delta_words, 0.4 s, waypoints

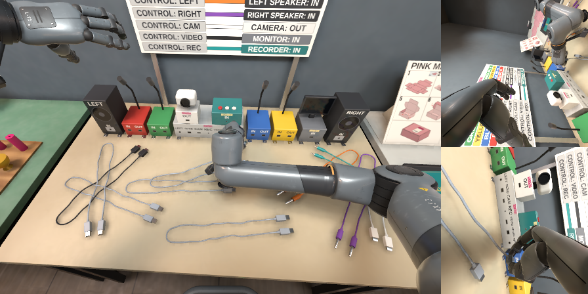R 70 519 448, 55 79 27, -38 -5 92, 0, tips 15 36 122, 25 60 124, 6 45 63, -14 43 56. L -270 200 448, 5 68 73, -95 26 -18, 96, tips 17 13 122, 29 -106 123, 6 -107 125, -18 -107 121. Base. Head 0 50. Camera 600, 0 77 64, 100 0 0

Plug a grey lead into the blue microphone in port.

R right 16 up 6 tipnear 4 ccw 17 close 1t506522491i498477490m500500500r500500500 L right 0 B500500500
